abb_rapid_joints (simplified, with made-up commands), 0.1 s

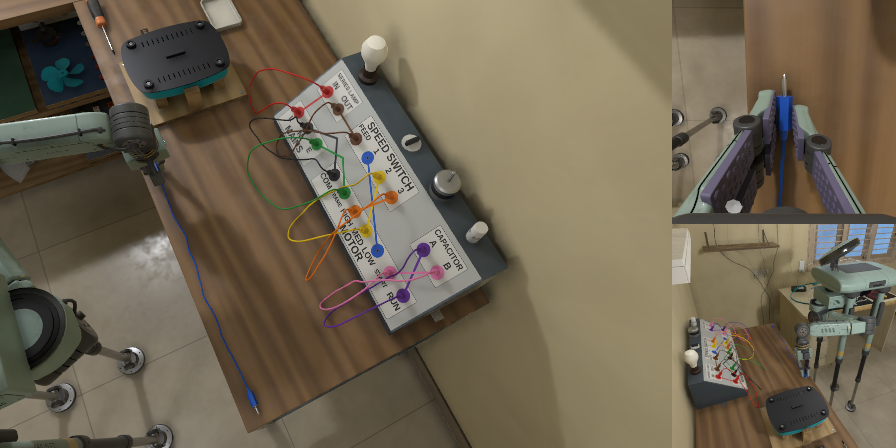R joints -111 104 79 124 -94 -94 -103, 491 342 29, 0 24 -97, 100 0 0, 13. Torso joints 560. Base. Camera 531 -303 1008, 26 31 -91, 88 -46 10
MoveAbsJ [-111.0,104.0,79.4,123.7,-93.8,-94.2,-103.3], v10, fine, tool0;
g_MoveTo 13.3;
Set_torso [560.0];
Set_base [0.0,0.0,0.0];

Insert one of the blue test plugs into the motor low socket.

MoveAbsJ [-109.7,107.1,74.4,121.8,-99.0,-97.2,-103.7], v300, fine, tool0;
g_MoveTo 8.7;
Set_torso [560.9];
